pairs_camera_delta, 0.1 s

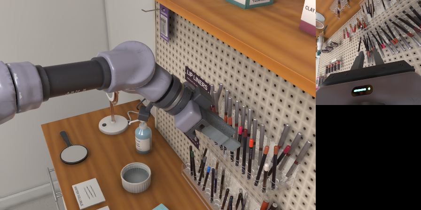R 152 69 710, 76 52 39, -3 -57 82, 32. Camera 559, -1 -84 -55

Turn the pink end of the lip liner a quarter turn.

position x=-19 y=-14 z=+19 rotation rx=-3.9 ry=-11.3 rz=-8.6
